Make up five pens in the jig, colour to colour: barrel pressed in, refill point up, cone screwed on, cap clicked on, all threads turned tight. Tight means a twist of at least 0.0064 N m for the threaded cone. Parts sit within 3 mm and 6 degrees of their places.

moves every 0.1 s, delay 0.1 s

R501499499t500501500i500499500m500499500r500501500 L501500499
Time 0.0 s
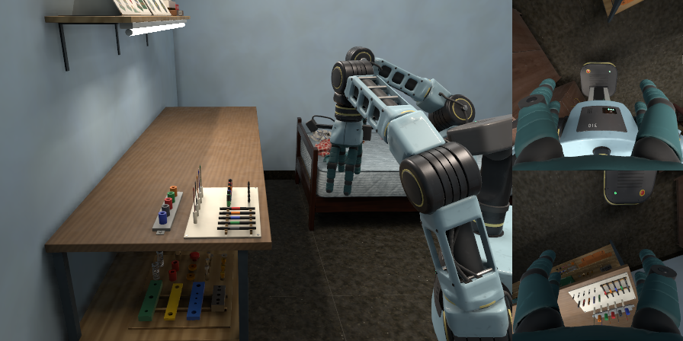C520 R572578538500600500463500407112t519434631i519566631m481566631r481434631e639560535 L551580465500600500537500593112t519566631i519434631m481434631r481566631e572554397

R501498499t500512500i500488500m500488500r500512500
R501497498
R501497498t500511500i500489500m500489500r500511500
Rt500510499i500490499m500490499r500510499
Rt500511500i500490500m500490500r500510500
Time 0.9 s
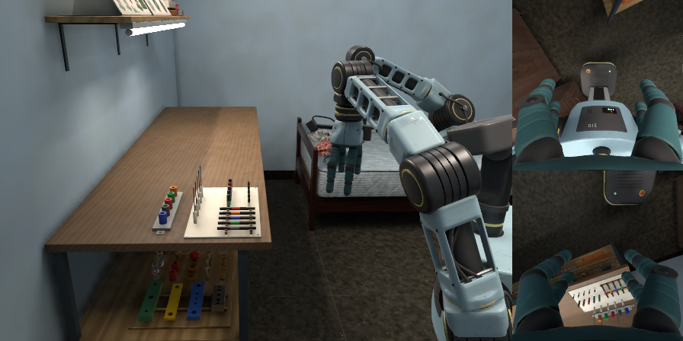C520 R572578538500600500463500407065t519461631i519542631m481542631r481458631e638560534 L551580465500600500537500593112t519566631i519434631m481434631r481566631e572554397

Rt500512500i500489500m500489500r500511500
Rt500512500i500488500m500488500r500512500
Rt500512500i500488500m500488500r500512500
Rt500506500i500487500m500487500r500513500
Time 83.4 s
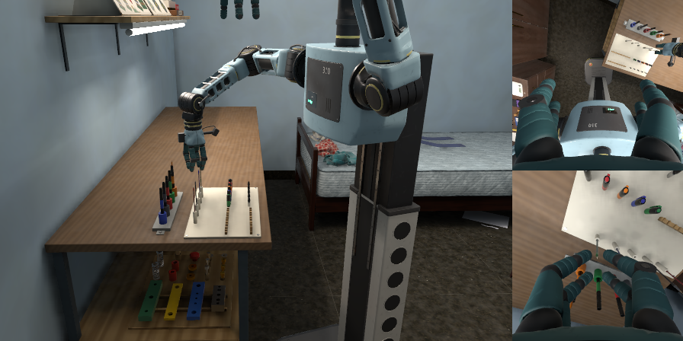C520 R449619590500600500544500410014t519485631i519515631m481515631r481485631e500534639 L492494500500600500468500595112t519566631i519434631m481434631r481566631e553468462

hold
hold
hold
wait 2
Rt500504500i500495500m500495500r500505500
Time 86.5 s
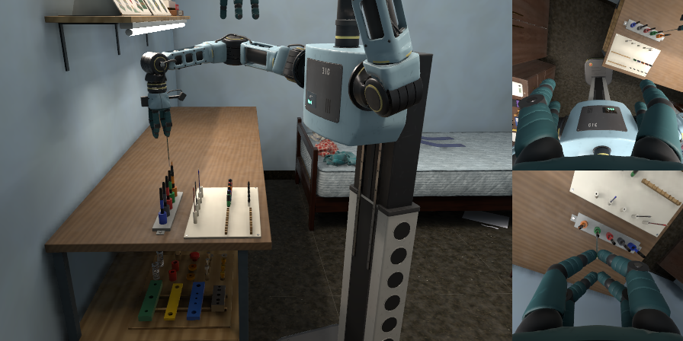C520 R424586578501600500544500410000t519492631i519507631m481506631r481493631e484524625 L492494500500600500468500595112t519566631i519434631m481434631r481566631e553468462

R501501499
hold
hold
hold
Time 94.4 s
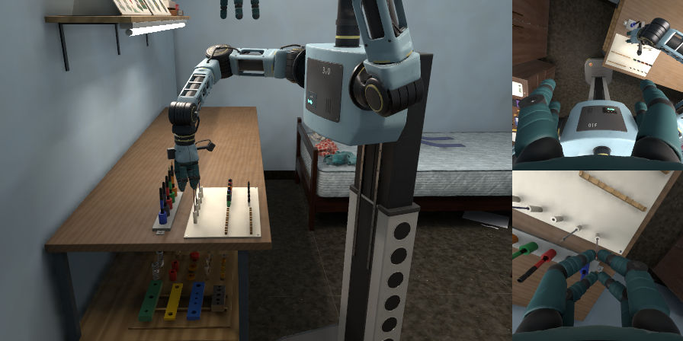C520 R450613540500600500543500410000t519491631i519507631m481506631r481493631e474529608 L492494500500600500468500595112t519566631i519434631m481434631r481566631e553468462

R501426500e507471509
R495424506e509471511
R484429517
R469444530
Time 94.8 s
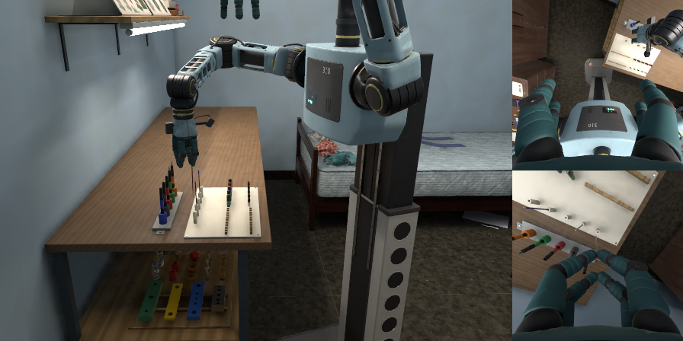C520 R449592541499600500543500410000t519491631i519507631m481506631r481493631e477521612 L492494500500600500468500595112t519566631i519434631m481434631r481566631e553468462

R455464543
R447483551
R443497555
R451509549
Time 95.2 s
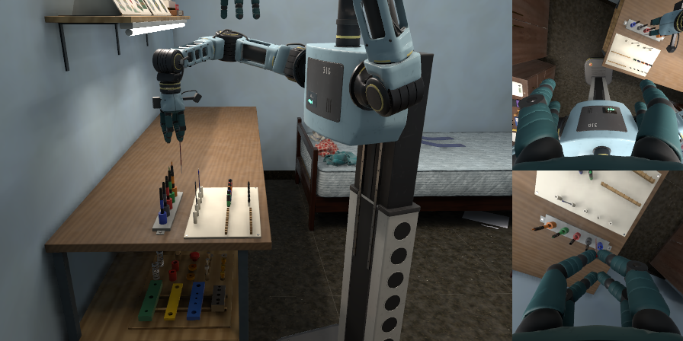C520 R436580553500600500544500410000t519491631i519507631m481506631r481493631e480520617 L492494500500600500468500595112t519566631i519434631m481434631r481566631e552468462

R466519535
R481522520
R493517509
R498509503
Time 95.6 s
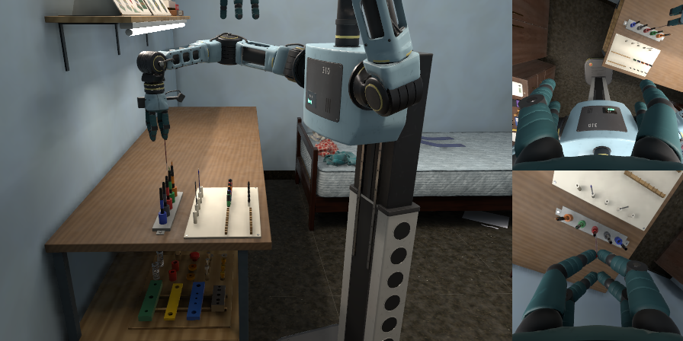C520 R425585564500600500544500410000t519491631i519507631m481506631r481493631e479523617 L492494500500600500468500595112t519566631i519434631m481434631r481566631e553468462

hold
hold
hold
hold
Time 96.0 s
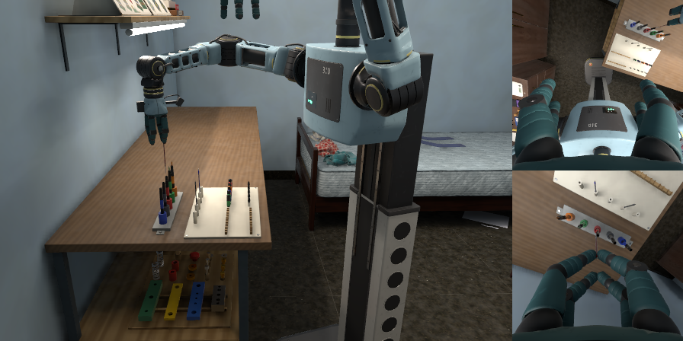C520 R424587565500600500543500410000t519491631i519507631m481506631r481493631e479524617 L492494500500600500468500595112t519566631i519434631m481434631r481566631e553468462

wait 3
R503500497
R504501496
R504503496
R503505497
R502506498
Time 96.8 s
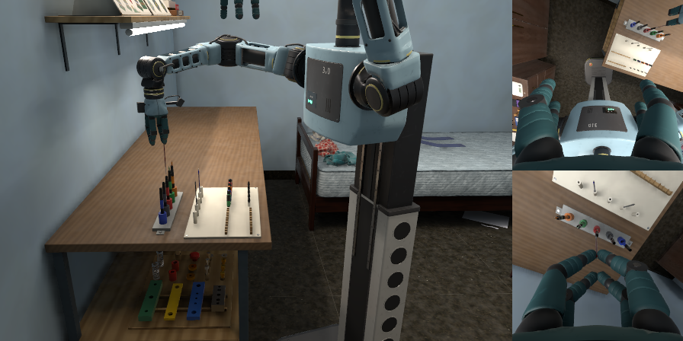C520 R425588564500600500544500410000t519491631i519507631m481506631r481493631e479524617 L492494500500600500468500595112t519566631i519434631m481434631r481566631e553468462

R502506499
hold
hold
hold
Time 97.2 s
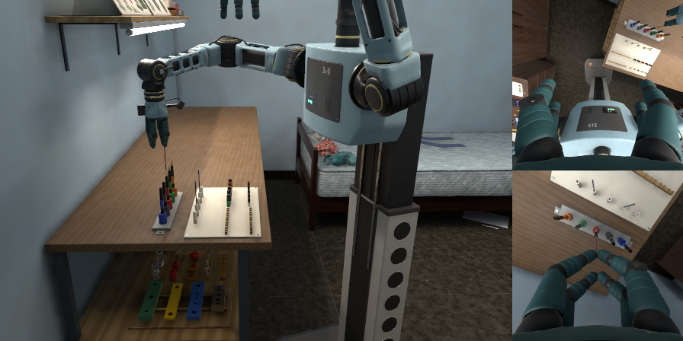C520 R425590564500600500544500410000t519491631i519507631m481506631r481493631e479524617 L492494500500600500468500595112t519566631i519434631m481434631r481566631e553468462

R501500499
hold
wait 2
R502511500
R502524500499499500500e498506498
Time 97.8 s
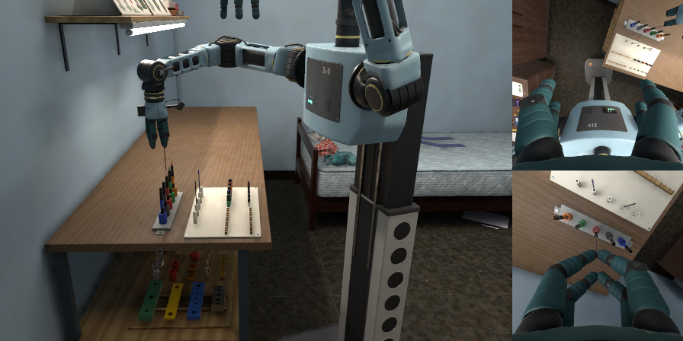C520 R425590564500600500544500410000t519491631i519507631m481506631r481493631e479525617 L492494500500600500468500595112t519566631i519434631m481434631r481566631e553468462

R501542501e496513496
R500553501e495515493
R500555502499500500500
R501549501498500500500
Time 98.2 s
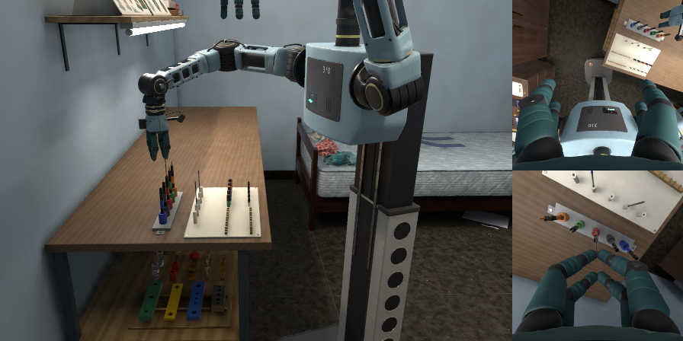C520 R425605564500600499544499410000t519491631i519507631m481506631r481493631e478529615 L492494500500600500468500595112t519566631i519434631m481434631r481566631e553468462

R501538501
R502528501
R502517500
hold
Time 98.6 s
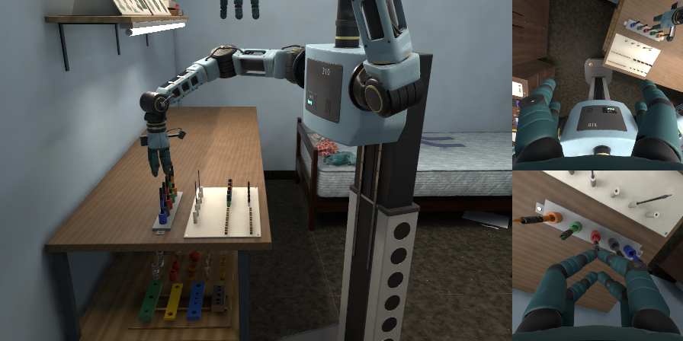C520 R425615564501600498544498410000t519491631i519507631m481506631r481493631e477533614 L492494500500600500468500595112t519566631i519434631m481434631r481566631e553469462

hold
hold
hold
R501498499t500503499i500495498m500496498r500504498
R501496499t500501500i500498500m500499500r500501500
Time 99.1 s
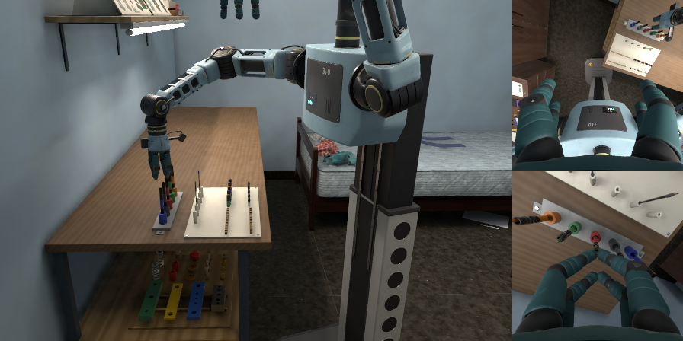C520 R425616564500600498544498410000t519491631i519507631m481506631r481493631e477533614 L492494500500600500468500595112t519566631i519434631m481434631r481566631e552469462

R501485499t500499500i500501500m500501500r500499500
R504473498t500497500i500503500m500503500r500497500
R520467491501500500500t500495500i500505500m500505500r500495500
R539468482t500493500i500508499m500508500r500493500
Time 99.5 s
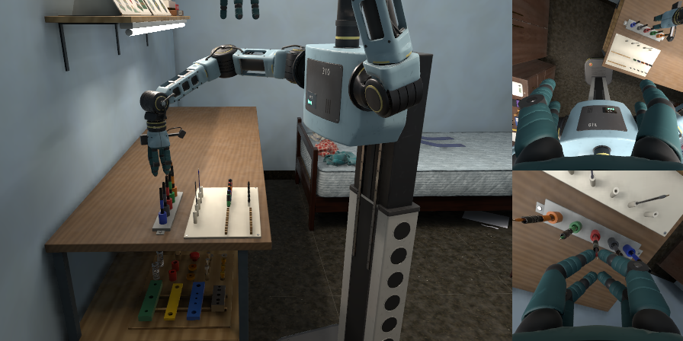C520 R425610564500600498544498410005t519488631i519510632m481508631r481491631e478531616 L492494500500600500468500595112t519566631i519434631m481434631r481566631e552469462

R558480474502500500500t500497500i500506499
R567493470t500499500
R561512473i500501500
R547528479e497505496
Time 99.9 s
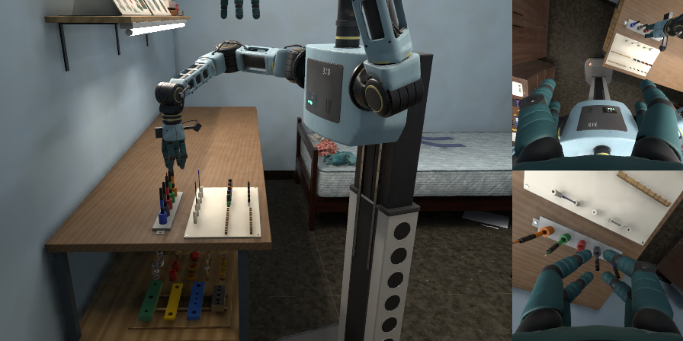C520 R443606556499600500544500410014t519485631i519515631m481515631r481485631e480529619 L492494500500600500468500595112t519566631i519434631m481434631r481566631e552469462

R529533487
R515531494
R507524497500500500500
R503518499
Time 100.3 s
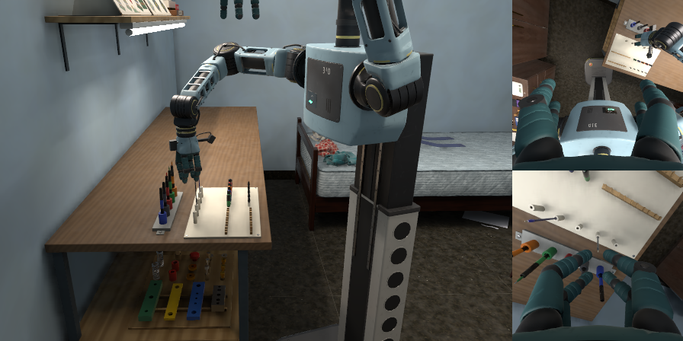C520 R449616553500600500544500410014t519485631i519515631m481515631r481485631e479531617 L492494500500600500468500595112t519566631i519434631m481434631r481566631e552468462

R502511499
R502506500
hold
R501501500
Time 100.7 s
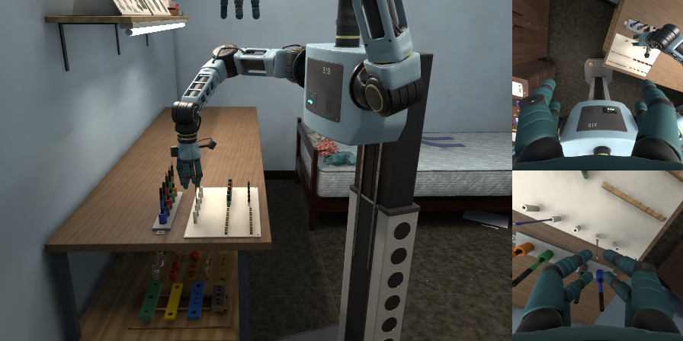C520 R450619553500600500544500410014t519485631i519515631m481515631r481485631e478532617 L492494500500600500468500595112t519566631i519434631m481434631r481566631e553468462

hold
hold
hold
hold
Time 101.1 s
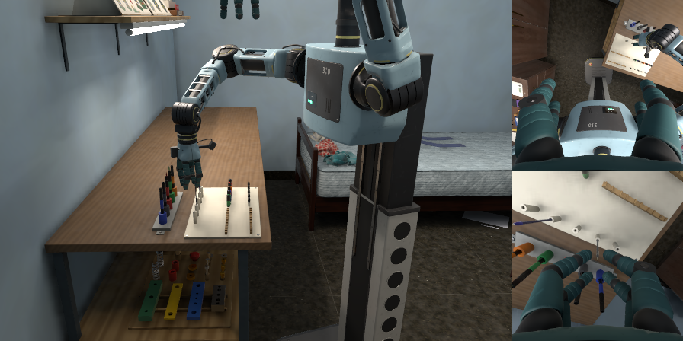C520 R450619553500600500544500410014t519485631i519515631m481515631r481485631e478532617 L492494500500600500468500595112t519566631i519434631m481434631r481566631e552468462

hold
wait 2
R501499499t500505500i500494500m500494500r500505500
hold
Rt500505500m500494500r500505500
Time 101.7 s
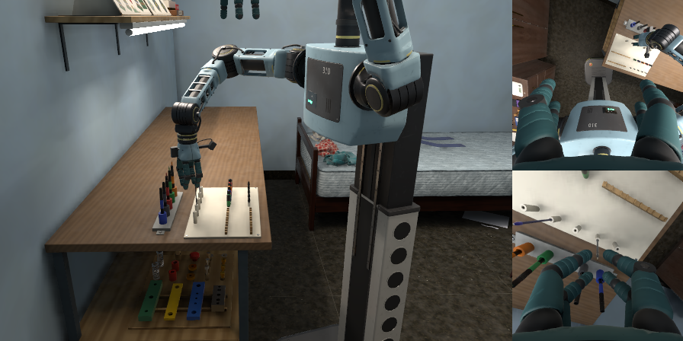C520 R450619553500600500544500410010t519487631i519513631m481513631r481487631e478532617 L492494500500600500468500595112t519566631i519434631m481434631r481566631e552468462

Rt500505500i500494500m500494500r500505500
Rt500505500i500494500m500494500r500505500
Rt500505500r500505500
Rt500502499i500496498m500497498r500503499
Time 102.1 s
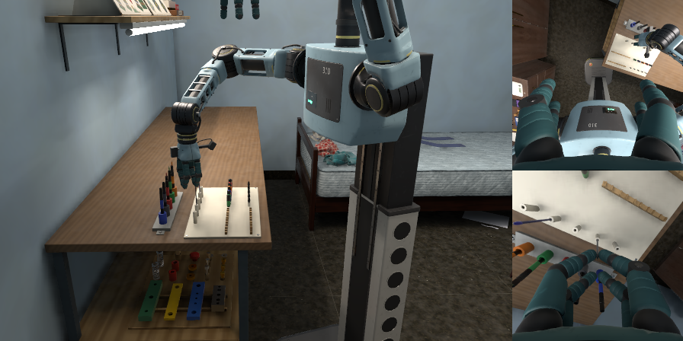C520 R450619553500600500544500410000t519492632i519508632m481507632r481492631e478532617 L492494500500600500468500595112t519566631i519434631m481434631r481566631e552468462

Rt500503497i500494496m500495497r500504497
R501492499i500493496
R502479499t500503498i500494497
R502462499i500495498m500496498
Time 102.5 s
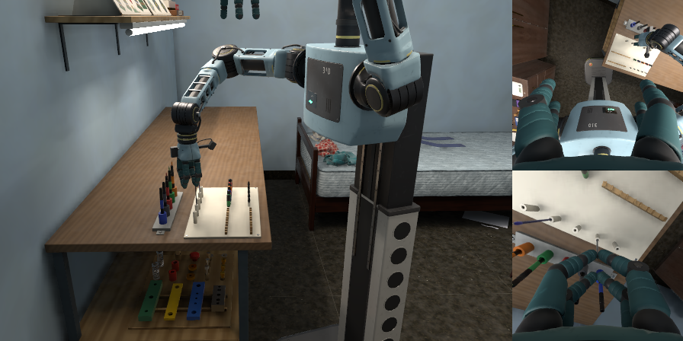C520 R450618553500600500544500410000t519492631i519508631m481506631r481493630e478532617 L492494500500600500468500595112t519566631i519434631m481434631r481566631e552468462

R502447500
R501433500
R500423500e508475508
R489422499e504475501
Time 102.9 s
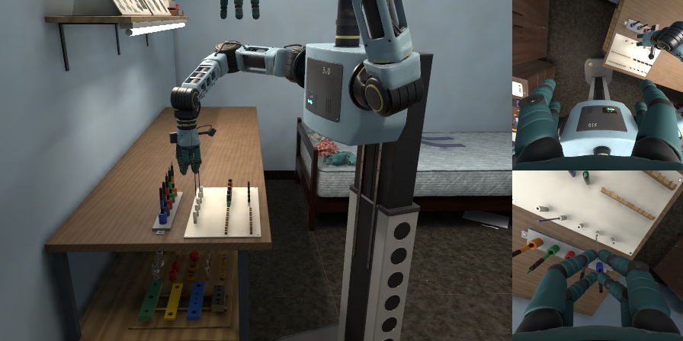C520 R450602553499600499544500410000t519492631i519508631m481505631r481493630e481526621 L492494500500600500468500595112t519566631i519434631m481434631r481566631e552468462

R471431498e497477490
R450450497e489483478
R434472496
R435494496
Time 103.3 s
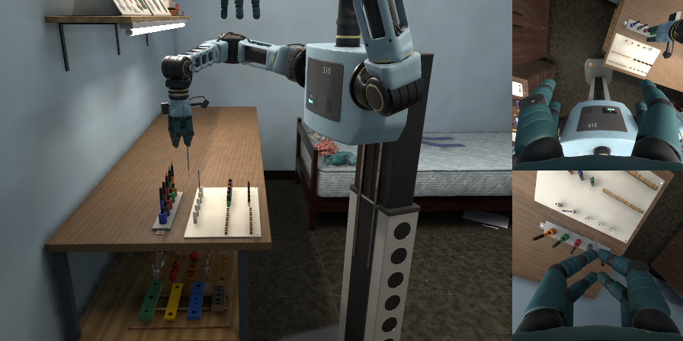C520 R440583553500600500544500410000t519492631i519508631m481505631r481493630e479520616 L492494500500600500468500595112t519566631i519434631m481434631r481566631e552468462

R452514497
R472521498
hold
R497509500
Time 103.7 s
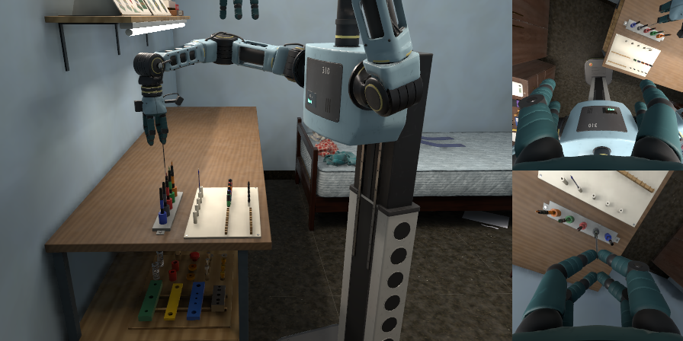C520 R425586552501600500544499410000t519492631i519508631m481505631r481493630e475522609 L492494500500600500468500595112t519566631i519434631m481434631r481566631e553468462

hold
hold
hold
hold
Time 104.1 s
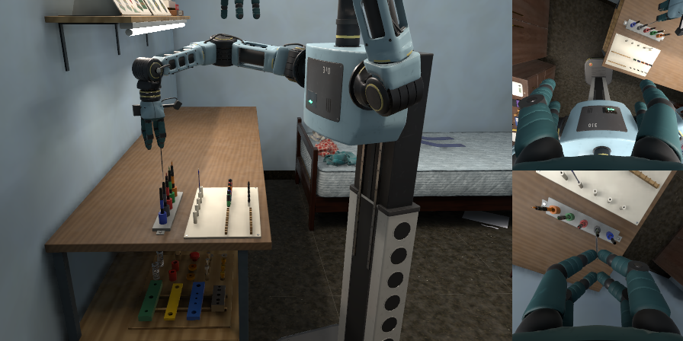C520 R425587552500600500544500410000t519492631i519508631m481505631r481493630e475522609 L492494500500600500468500595112t519566631i519434631m481434631r481566631e553468462

hold
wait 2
R502500498
R503502497
R503504496
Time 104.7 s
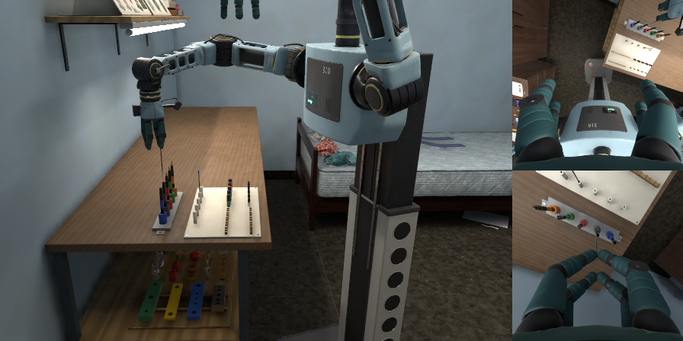C520 R425587552500600500544500410000t519492631i519508631m481505631r481493630e475523609 L492494500500600500468500595112t519566631i519434631m481434631r481566631e553468462

R502505497
R502506498
R502506499
hold
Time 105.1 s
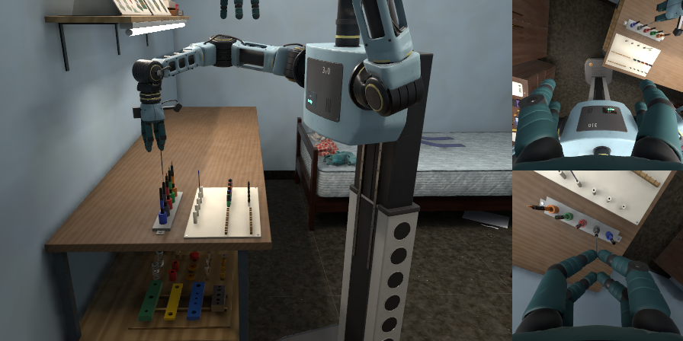C520 R425589551500600500544500410000t519492631i519508631m481505631r481493630e475523609 L492494500500600500468500595112t519566631i519434631m481434631r481566631e553468462

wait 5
R501499500
hold
hold
R501511500
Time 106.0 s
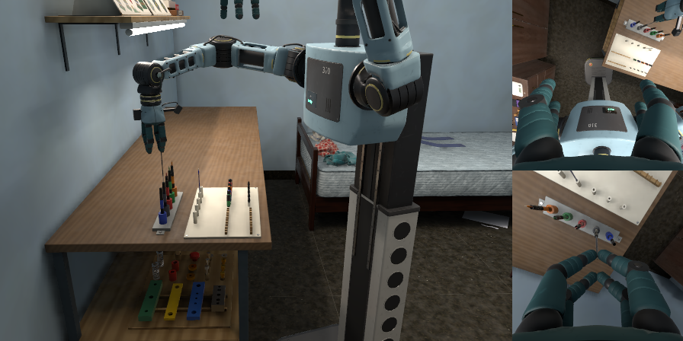C520 R425590551500600500544500410000t519492631i519508631m481505631r481493630e475524609 L492494500500600500468500595112t519566631i519434631m481434631r481566631e553468462

R501525500
R501543500499500500500
R501554500
R501554500
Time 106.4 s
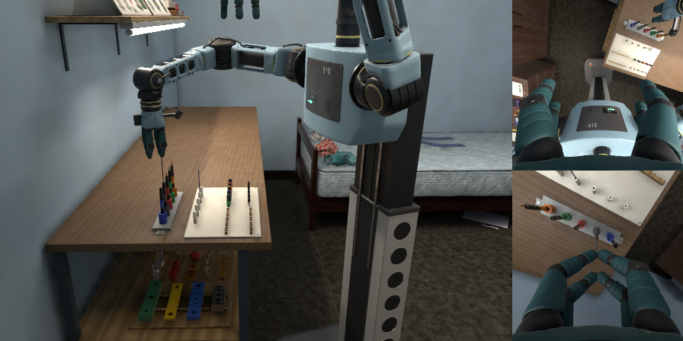C520 R425598551500600499544499410000t519492631i519508631m481505631r481493630e474528608 L492494500500600500468500595112t519566631i519434631m481434631r481566631e553468462

R501549501
R502538501
R502528500
R502516500
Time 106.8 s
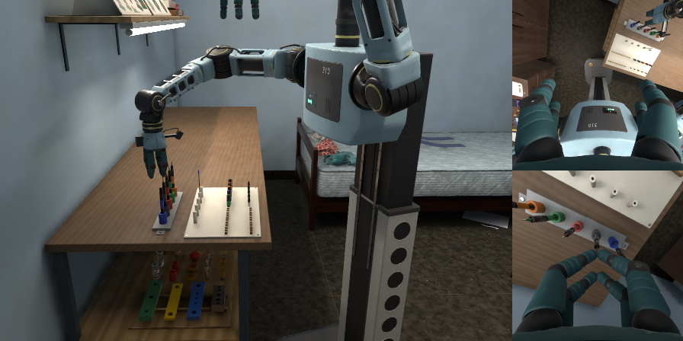C520 R425613552500600499544499410000t519492631i519508631m481505631r481493630e473533606 L492494500500600500468500595112t519566631i519434631m481434631r481566631e553468462

hold
hold
R501500499
R501500499
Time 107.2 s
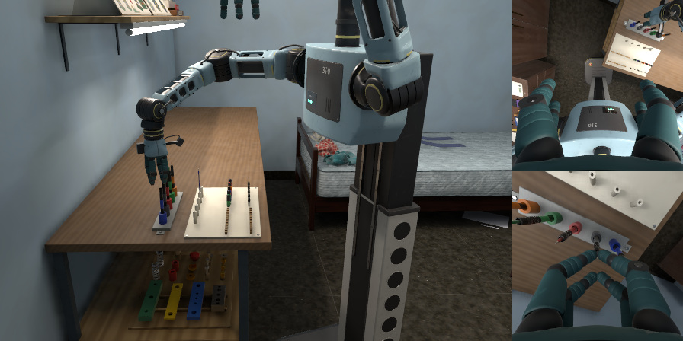C520 R425616552500600499544499410000t519492631i519508631m481505631r481493630e473534606 L492494500500600500468500595112t519566631i519434631m481434631r481566631e553468462

hold
Rt500502500i500496498m500497499r500503499
Rt500501500i500499500m500499500r500501500
R502496500t500499500i500501500m500501500r500499500
R502486500t500497500i500503500m500503500r500497500e500492501
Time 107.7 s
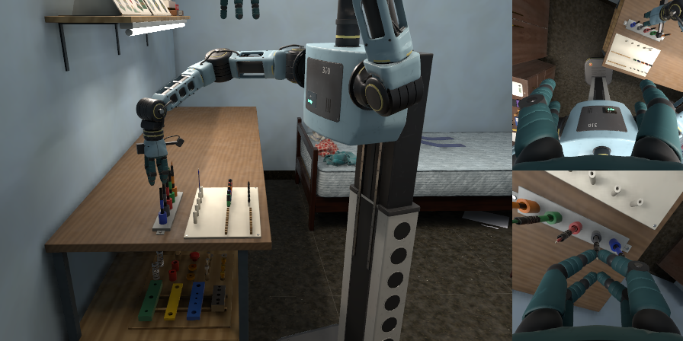C520 R425616551500600499544499410001t519491631i519508631m481506631r481492631e473534606 L492494500500600500468500595112t519566631i519434631m481434631r481566631e553468462

R503475502t500495500i500505500m500505500r500495500e503486505
R512468511t500494500i500507500m500508500r500495500
R525468524t500496500i500505500r500496500
R538476538r500497500
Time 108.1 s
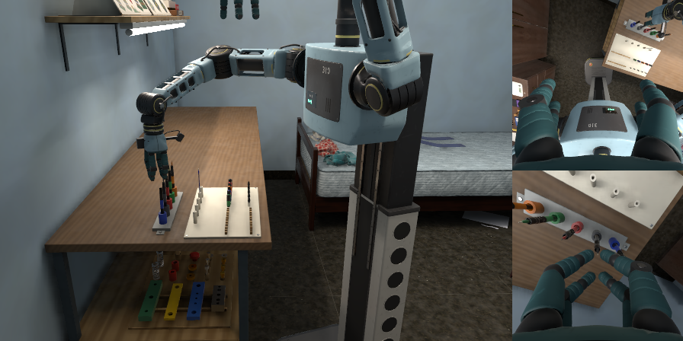C520 R426609553500600499544499410011t519486631i519513631m481511631r481488631e475530611 L492494500500600500468500595112t519566631i519434631m481434631r481566631e553468462

R548486549501500500500
R553496555
R553504554
R544517543501500499500
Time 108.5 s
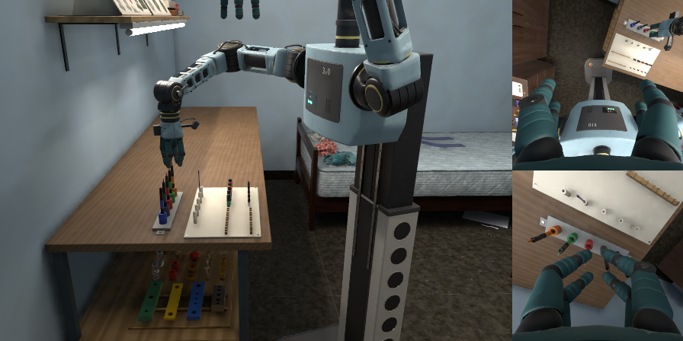C520 R439605568499600499544500410014t519485631i519515631m481515631r481485631e487529628 L492494500500600500468500595112t519566631i519434631m481434631r481566631e552468462

R532528531
R520533517
R510529508
R505523503
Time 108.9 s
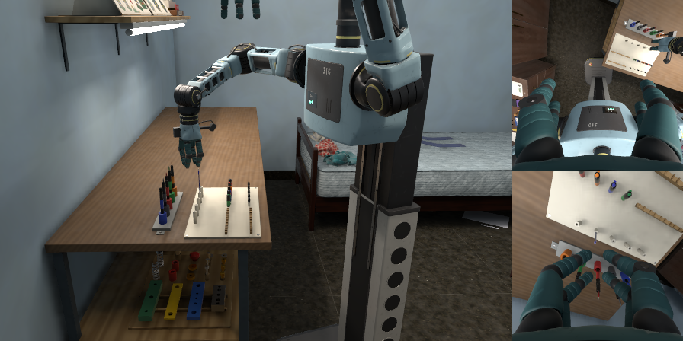C520 R449613577499600500544500410014t519485631i519515631m481515631r481485631e493532634 L492494500500600500468500595112t519566631i519434631m481434631r481566631e552468462

R502517501
R502511500
R502507500
hold
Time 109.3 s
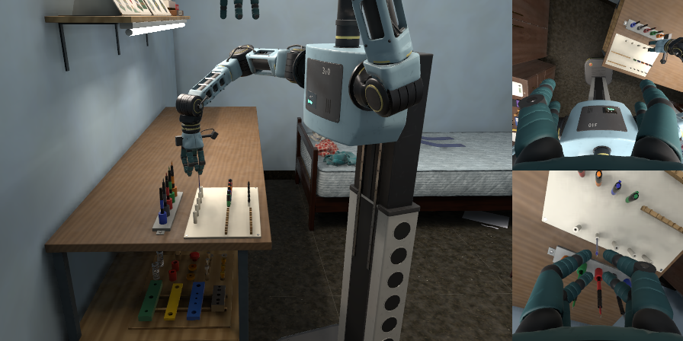C520 R449618578500600500544500410014t519485631i519515631m481515631r481485631e492534634 L492494500500600500468500595112t519566631i519434631m481434631r481566631e552468462

hold
hold
R501499499
hold
hold
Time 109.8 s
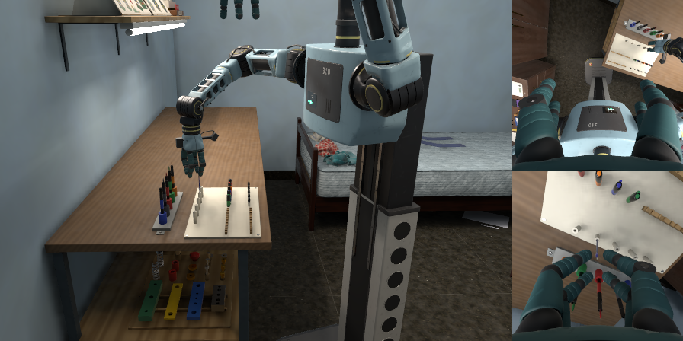C520 R449619578500600500544500410014t519485631i519515631m481515631r481485631e492534634 L492494500500600500468500595112t519566631i519434631m481434631r481566631e552468462

hold
Rt500505500i500494500m500495500r500504501
R500499499
Rt500505500r500504500
Rt500505500i500494500m500495500r500505500
Rt500505500i500494500m500495500r500506500
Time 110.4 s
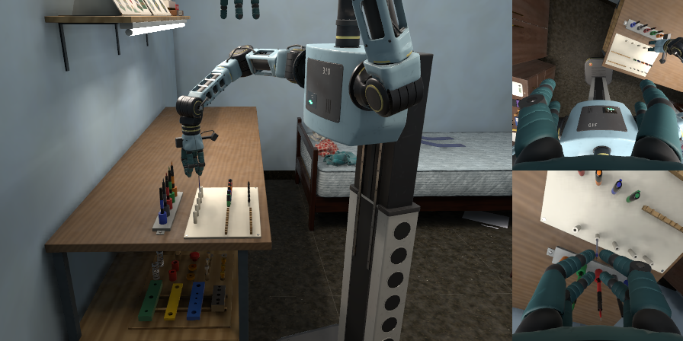C520 R449619578500600500544500410003t519490631i519509631m481510631r481490631e492534634 L492494500500600500468500595112t519566631i519434631m481434631r481566631e552468462

Rt500505500m500495500
Rt500502499i500497498m500499499r500501499
Rt500504498i500493497m500496498r500504498
R501493500
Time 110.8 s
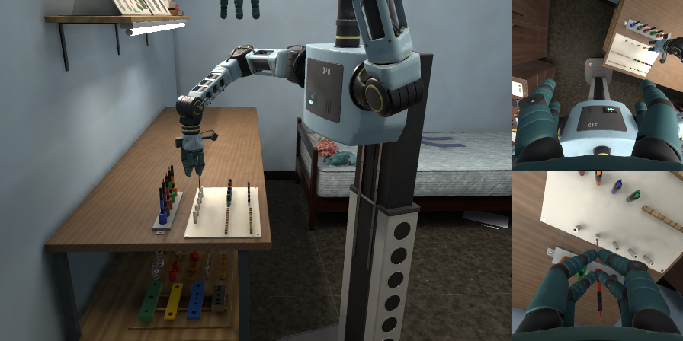C520 R449619578500600500544500410000t519492631i519508632m481507631r481493631e492534634 L492494500500600500468500595112t519566631i519434631m481434631r481566631e552468462

R502481500t500505498i500492497m500495498r500505498e503494504
R502465500e508490505
R503451499
R502438499
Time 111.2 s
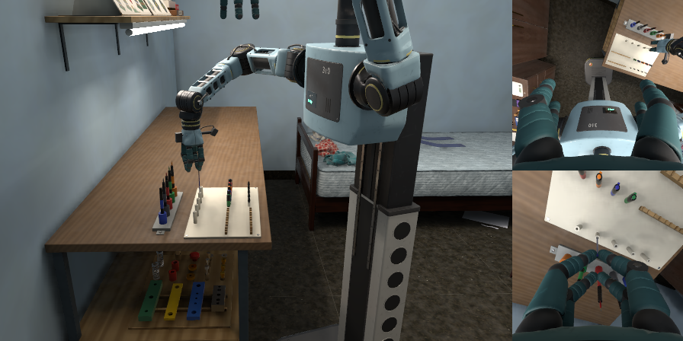C520 R449611578500600500544500410000t519492631i519508632m481506630r481493631e494531635 L492494500500600500468500595112t519566631i519434631m481434631r481566631e553468462

R502428499
R497425493
R490428482
R480442465e471476472
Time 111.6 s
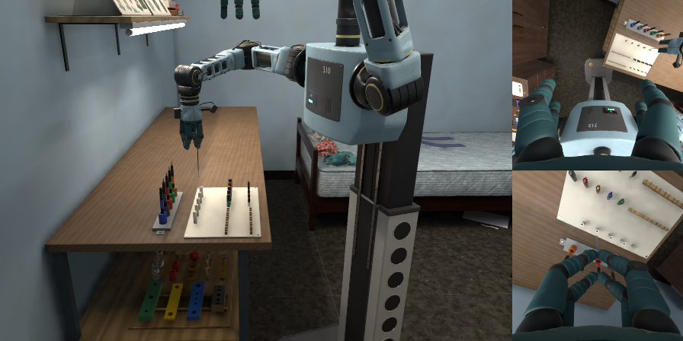C520 R448590576499600500544500410000t519492631i519508632m481506630r481493631e496528636 L492494500500600500468500595112t519566631i519434631m481434631r481566631e553468462

R470462449
R462480436
R459492430
R458499428
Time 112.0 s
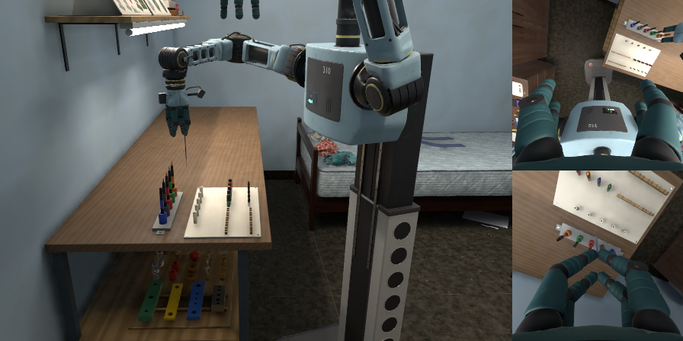C520 R438580560500600500544500410000t519492631i519508632m481506630r481493631e483521622 L492494500500600500468500595112t519566631i519434631m481434631r481566631e552468462

R459504430
R466511441
R477520458
R488522476
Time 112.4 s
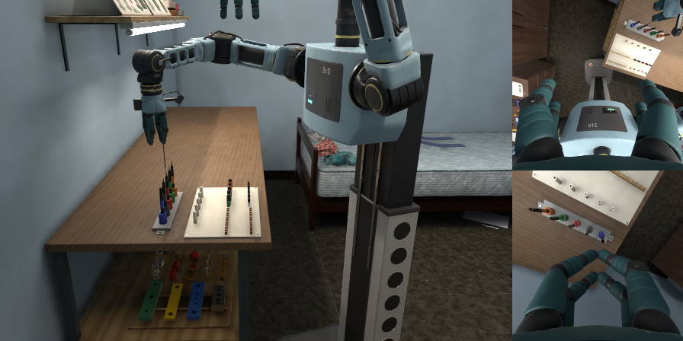C520 R426583541501600501544500410000t519492631i519508632m481506630r481493631e473521602 L492494500500600500468500595112t519566631i519434631m481434631r481566631e553468462

R496517489
hold
hold
hold
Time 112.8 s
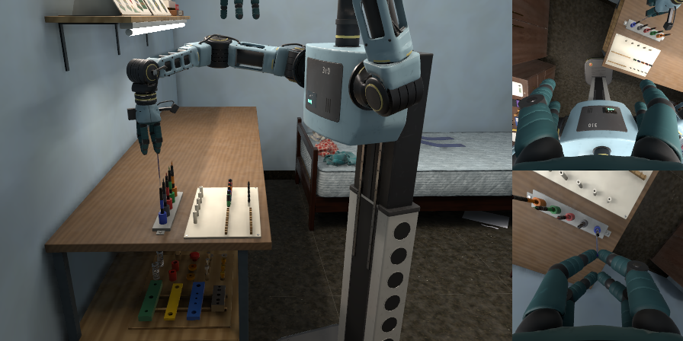C520 R425587539500600500544500410000t519492631i519508632m481506630r481493631e472523599 L492494500500600500468500595112t519566631i519434631m481434631r481566631e553468462

hold
hold
hold
hold
hold
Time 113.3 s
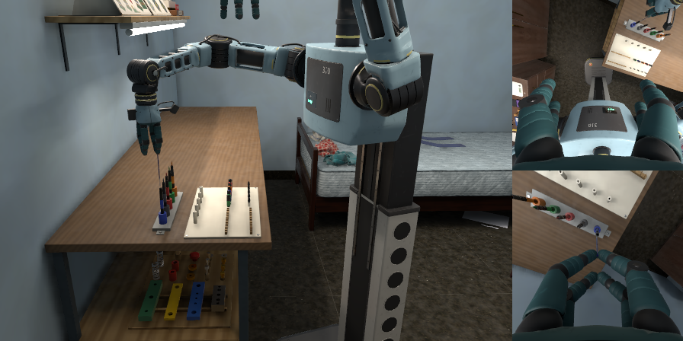C520 R425587539500600500544500410000t519492631i519508632m481506630r481493631e472523599 L492494500500600500468500595112t519566631i519434631m481434631r481566631e553468462

R502500499
R502501498
R502504498
R502505498
R502506499
R501506499
